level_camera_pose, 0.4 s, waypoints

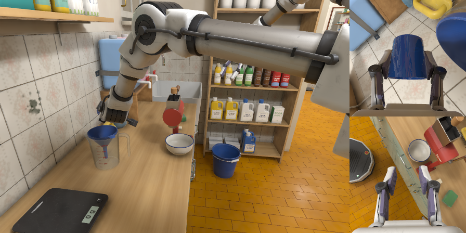R 236 191 904, -51 72 -47, -81 -21 56, 40. L -272 318 775, -42 34 84, -44 73 -52, 54. Camera 537, 1 40 92, 100 -1 0
R559548476449572453419479556040 L432579444458534584456573448054

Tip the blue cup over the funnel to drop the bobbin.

L432580444456533584464579450044
